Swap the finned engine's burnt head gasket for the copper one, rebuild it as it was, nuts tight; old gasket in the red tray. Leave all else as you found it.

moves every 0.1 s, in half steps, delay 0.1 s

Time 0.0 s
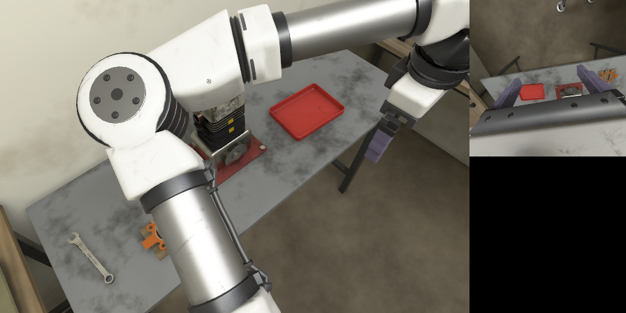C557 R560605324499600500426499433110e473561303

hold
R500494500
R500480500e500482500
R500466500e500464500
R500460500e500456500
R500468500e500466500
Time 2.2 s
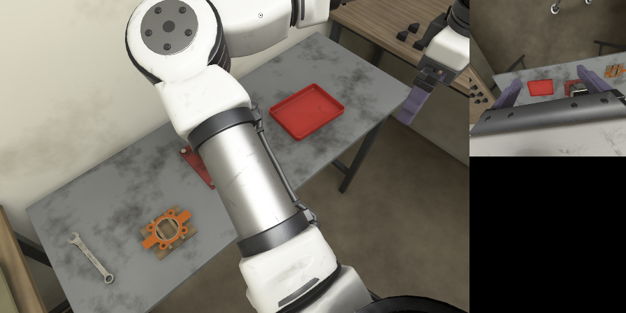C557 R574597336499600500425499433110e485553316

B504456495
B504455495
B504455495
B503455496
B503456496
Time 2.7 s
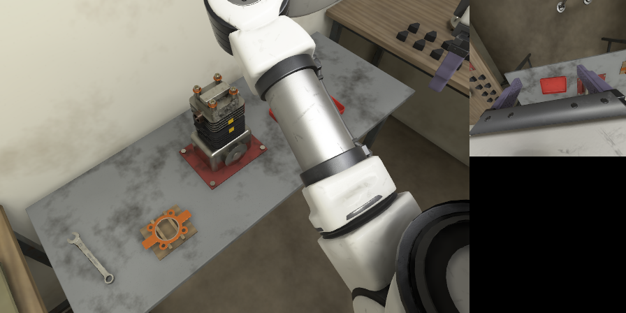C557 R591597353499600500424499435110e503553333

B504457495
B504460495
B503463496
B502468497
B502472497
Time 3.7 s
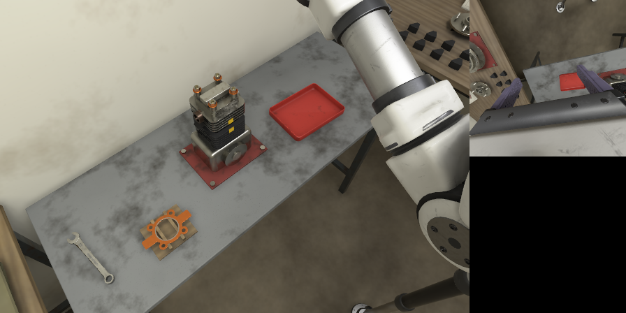C557 R616597374499600499423499436110e528553358

hold
hold
hold
hold
hold
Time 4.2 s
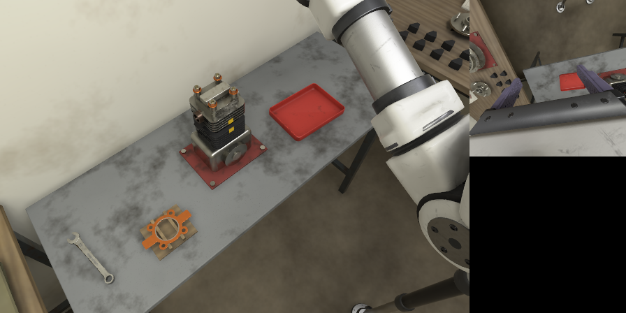C557 R616597374499600500423499436110e528553358

R490500500501500498460
R474502500501500498460
R449506500501500498460
R425508501500500500500
R405510500
R392510500499500502460
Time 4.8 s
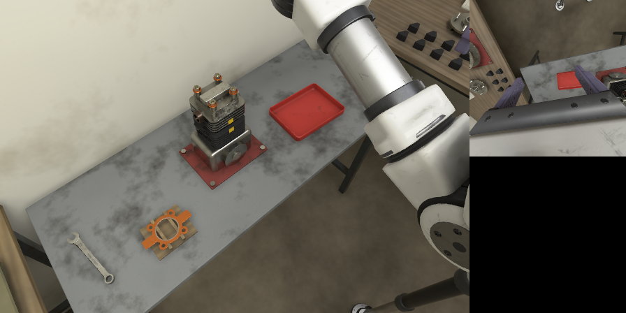C557 R604598374500600500423500436087e515556351

R388512499499500502460
R385512499500500500460e415514421
R386512501500500500460e421500410
R385510499499500502460e431502411
R388510499499500502469e439500410
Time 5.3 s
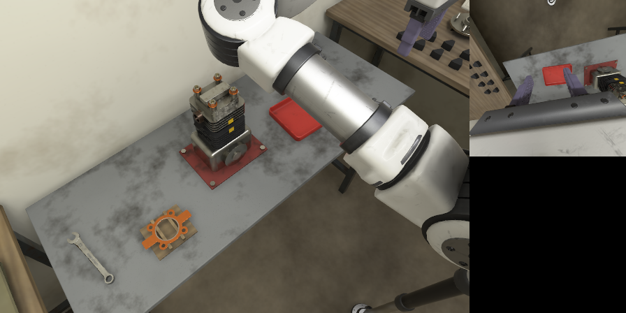C557 R576601373501600500423501436046e495560331

R386512501e446496405
R385510499e453504408
R386510498e460516416
R388510499e469498414
R386512501500500503500e475494416
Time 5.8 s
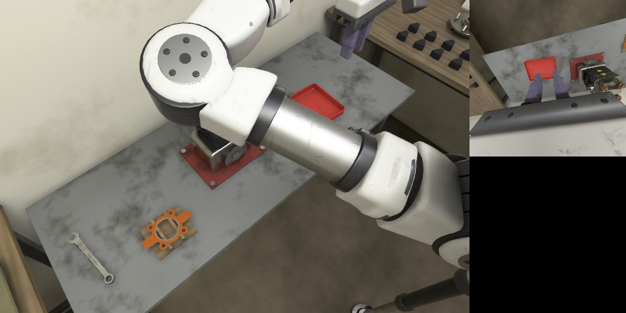C557 R550603373501600500423500436022e485562312

R385512499e479508427
R386512501
R388510499e485516442
R388510499e494492441
R386510498e497488446
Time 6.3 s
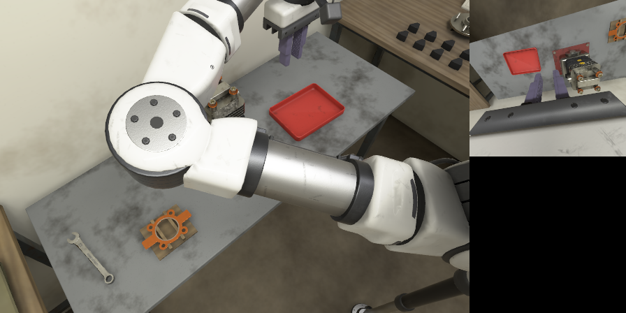C557 R522606373500600500423500437022e480564294

R388514499e496502458
R399530501
R418548500
R449556500
R480552499
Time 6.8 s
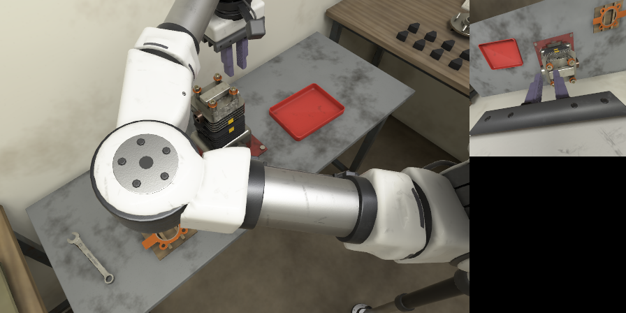C557 R496612373501600500423500437022e478566285

R497532500
hold
hold
hold
R509512502
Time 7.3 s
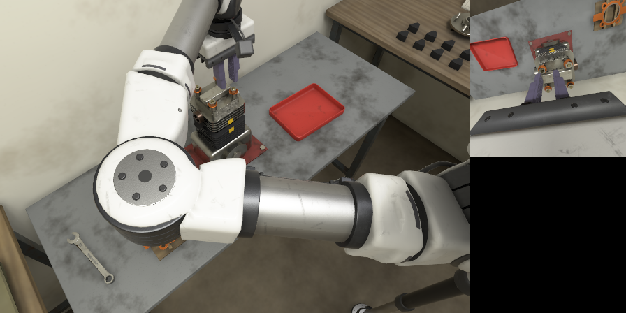C557 R493619372500600500423500437022e478570284

R516522505
R518526507
R511522506
R505520504
R502518501
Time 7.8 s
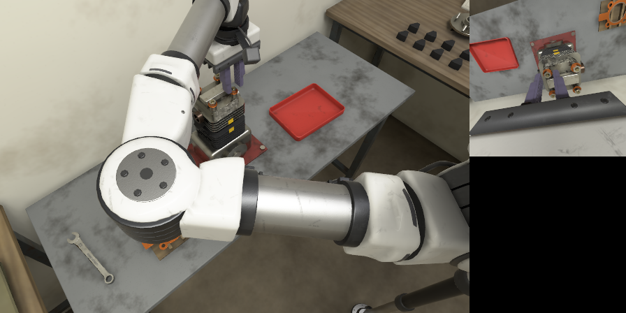C557 R496625374500600500423500437022e477572285

hold
hold
hold
R500500500500500500478
hold
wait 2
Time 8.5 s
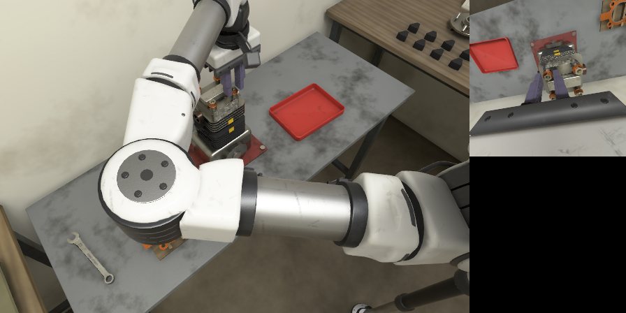C557 R496626374500600500423500437022e477573285

hold
hold
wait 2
R500500500501456498500
R500500500501412498500
R500500500501388498500
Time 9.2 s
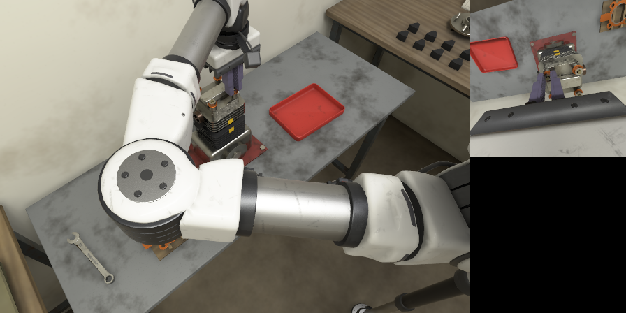C557 R496626374500600500436500423012e477572285

R500500500501386498500
R500500500501386498500
R500500500501386498500
R500500500501388498500
R500500500501388498500
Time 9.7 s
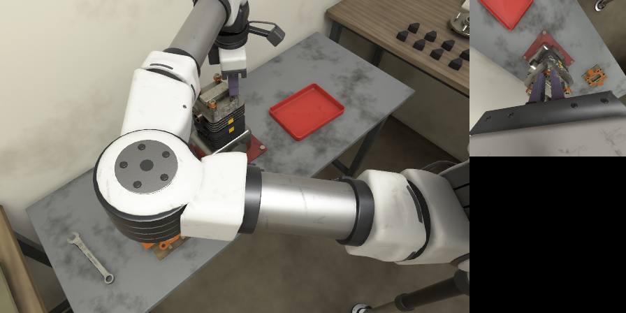C557 R496626374500600500529500404012e478567284

R500500500501386498500
R500500500500386497500
R500500500500386497500
R500500500500386497500
R500498500500386500500
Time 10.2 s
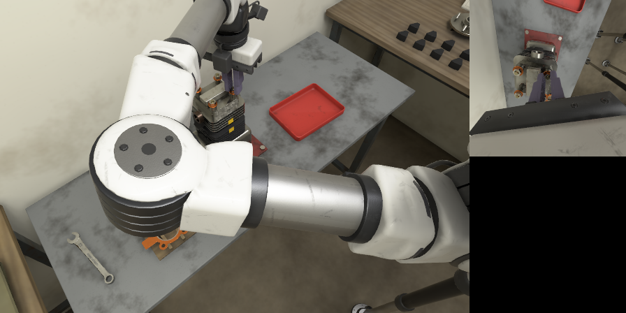C557 R496626374500600500596500472012e480561284

R500498500500388500500
R500498500501388498500
R500498500501386498500e506484499
R500498500501386498500e498508499
R500498500500386497500
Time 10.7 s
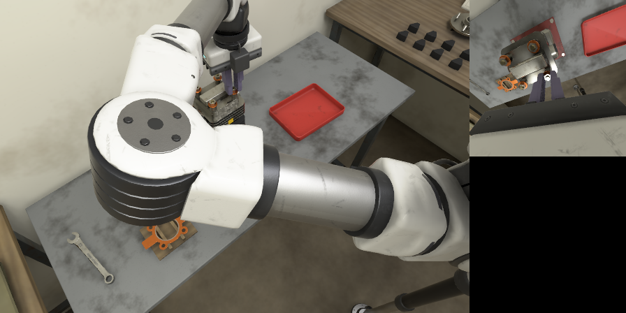C557 R496626374500600500576500565012e481556284

R502498501500388497500
R502498501501388498500e499502502
R502498501501386498500e496510499
R502498501501386498500
R502498501501386498500e498504499
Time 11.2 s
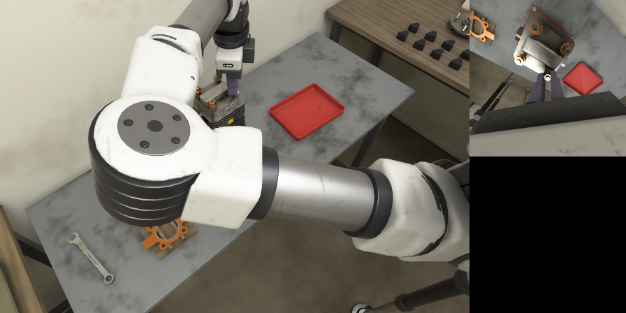C557 R496626374500600500488500599012e481555285

R502500501501394498510e497510497
R502500501501430498509
hold
hold
hold
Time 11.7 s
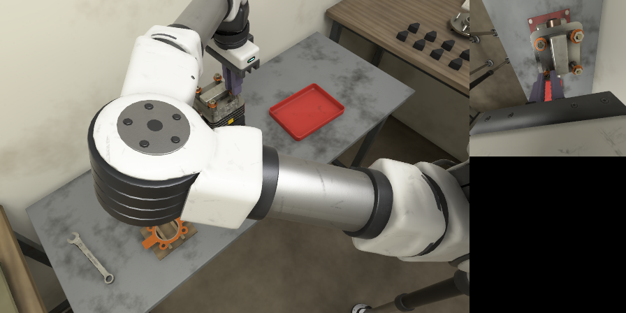C557 R496626374500600500434500575012e481556285

hold
R500500500
hold
R498500499500508500500
R500500500500544500500
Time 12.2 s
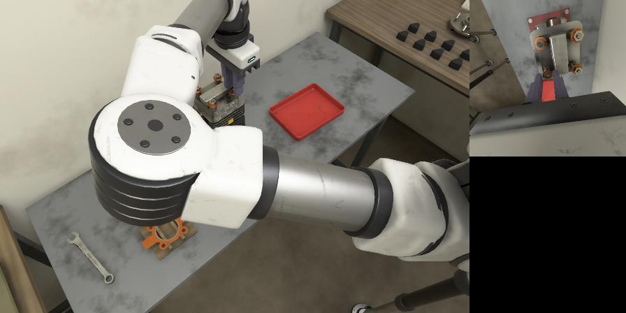C557 R496626374500600501434500575021e481556285

R500500500499586502500
R500500500499610502500
R500500500499614502500
R500500500500616500500
R500500500502616501500e493530499
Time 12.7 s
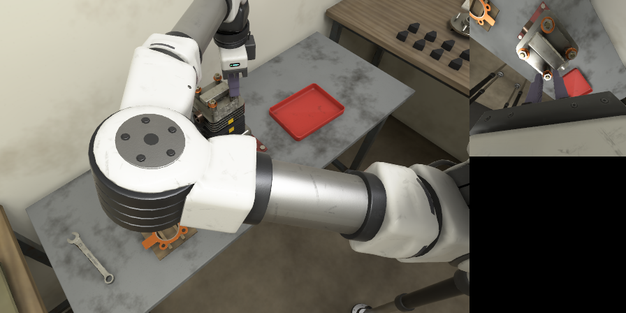C557 R496626374500600500507500600021e479562285

R500500500502616501500
R501500498499614502500
R500500500499614502500
R500502500499616502500
R500502500502616501500
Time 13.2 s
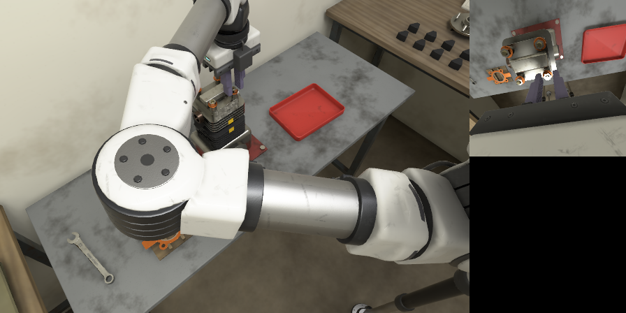C557 R496626374500600500588500548021e478568285

R500500500502616501500
R500498500500616503500
R500500500499616502500e496524505
R500500500499616502500
R500500500499614502500
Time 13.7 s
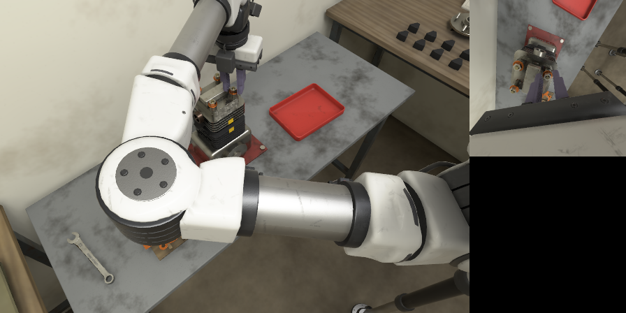C557 R496626374500600501592500460021e477572285

R500500500499614502500
R500500500499616502500
R500502500500616500500
R500502500500616500500
R498500499502616501500
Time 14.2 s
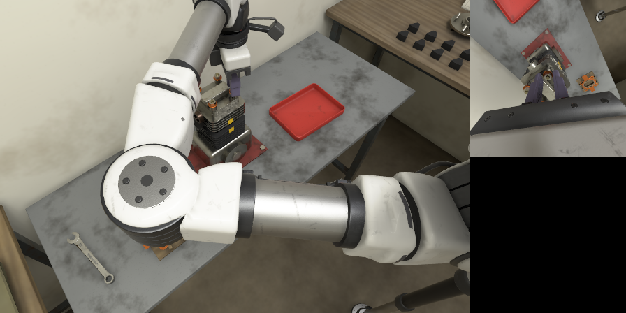C557 R496626374500600500505500400021e477576285

R500498500500616503500
R501500498499614502500
R500500500499614502500
R500500500500616500500e498518499
R500500500502608501479
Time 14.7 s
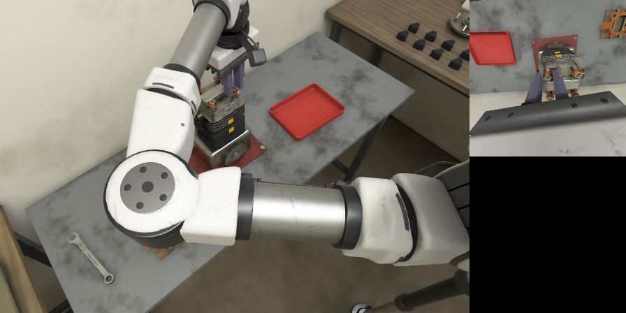C557 R496626374500600500418500442021e477579286

R500500500500570503500
R500500500499530502500
hold
hold
hold
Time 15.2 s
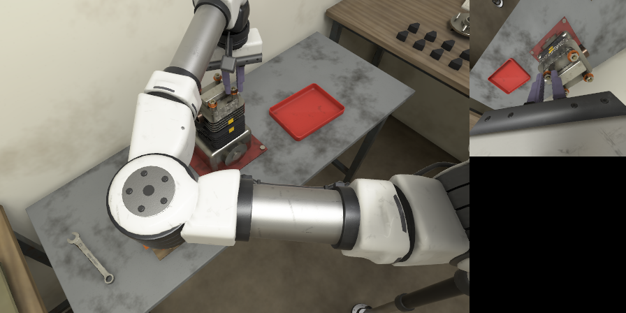C557 R496626374500600500402500481013e476580286

R500500500500492500500
R500500500501454498500
R500500500501414498500
R500500500501390498500
R500500500501386498500
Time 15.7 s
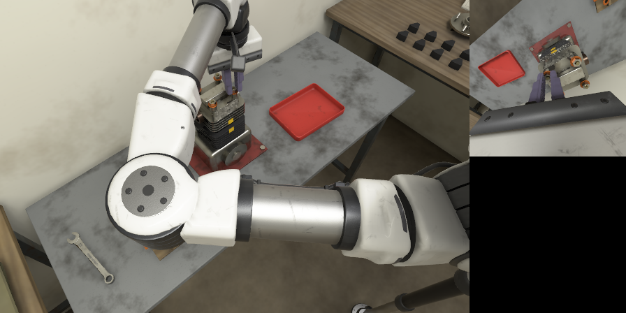C557 R496626374500600500412500453012e477579286

R500500500500384497500
R500500500500384497500e500496500
R500500500500384497500
R500500500500384500500
R500500500501384498500
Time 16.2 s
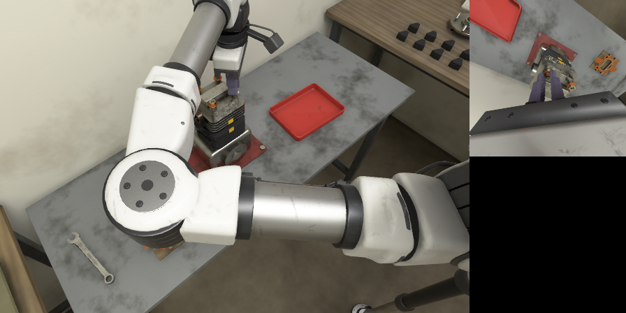C557 R496626374500600500502500400012e477576285

R498500499501386498500
R498500499500386497500
R498500499498384499500
R500500500498384499500
R501500498500384500500
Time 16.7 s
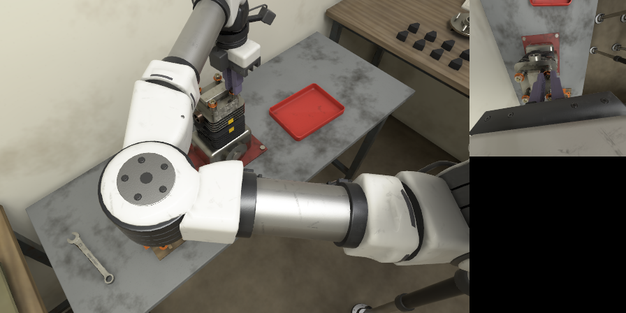C557 R496626374500600500586500449012e477572285

R501500498501384498500
R501500498501384498500e503488497
R501500498500386497500
R501500498500386497500
R501500498500384497500
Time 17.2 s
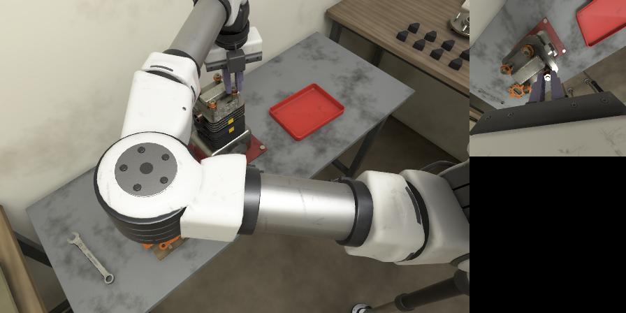C557 R496626374500600501593500536012e478569284

R501500498500384497500
R501500498500384497500
R501500498500386497500
R503500500500386497500
R503500500500384497500e506480502
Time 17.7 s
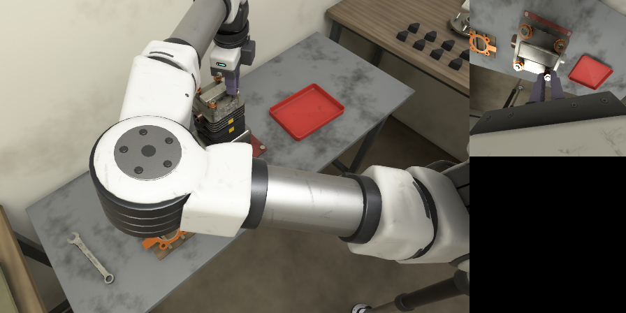C557 R496626374500600500510500599012e479561284

R503500500501384498500
R502500501501392498500
R502500501501430498500
hold
R502500501500494500500
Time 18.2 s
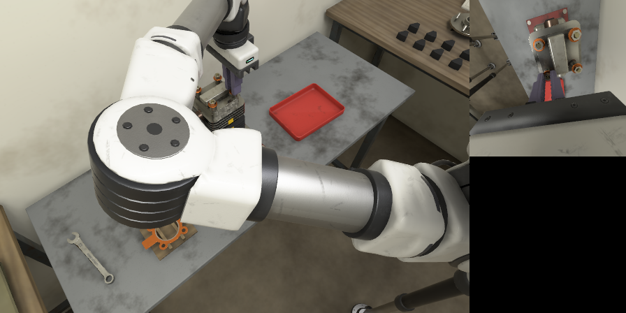C557 R496626373500600500434499575012e481556284

hold
hold
hold
R502500501501502498510
R502500501501502498509
hold
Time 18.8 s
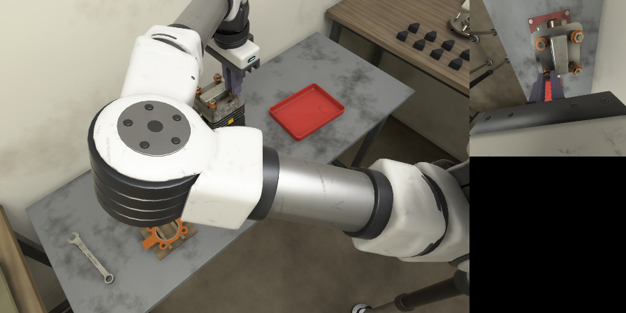C557 R496626373500600500433499574012e481556284

hold
R500500500500526500500
R500500500499568502500
R500500500499600502500
R500500500499614502500
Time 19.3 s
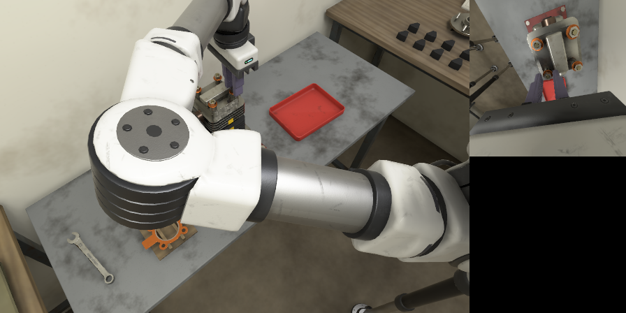C557 R496626374500600501450499587021e480558284

R500500500499616502500
R500500500499616502500e492532501
R500500500502614501500
R500502500500614500500
R498500499499616502500
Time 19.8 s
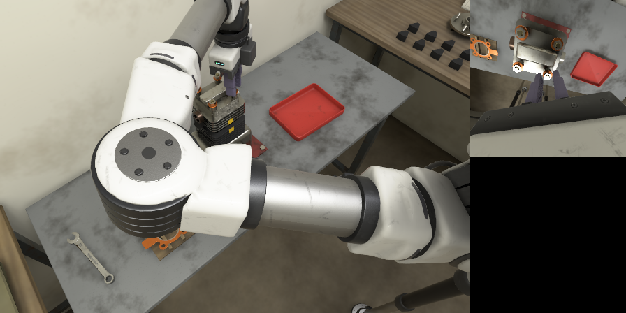C557 R496626374500600500545500589021e479565284

R500500500499616502500
R500500500502616501500
R500500500502616501500
R500500500500616503500
R500500500499616502500
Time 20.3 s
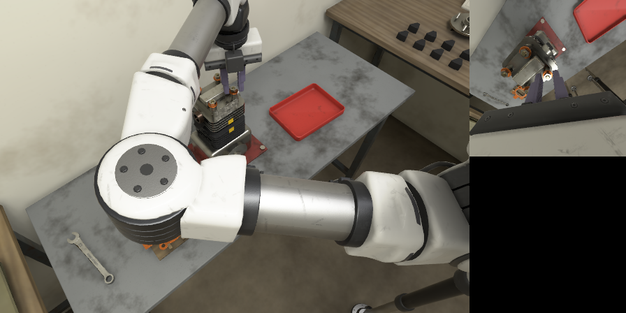C557 R496625374500600501600500499021e477571284

R500500500499614502500
R500500500499614502500
R500500500500616500500
R500502500500616500500
R500500500499616502500
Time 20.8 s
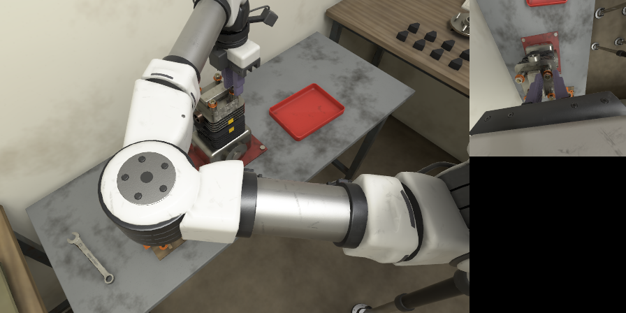C557 R496625374500600500553500415021e477574285

R500500500500616503500e497522503
R500500500500616503500
R498502499500614500500
R500500500499614502500
R500500500499616502500
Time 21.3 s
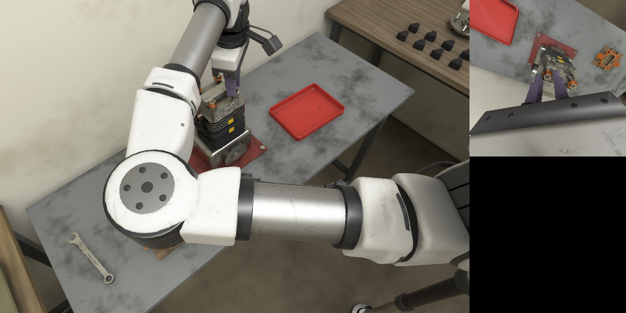C557 R496626374500600500457501410021e477579285

R500500500500616503500
R500500500500616500500
R500500500500592500479
R500500500500548500500
hold
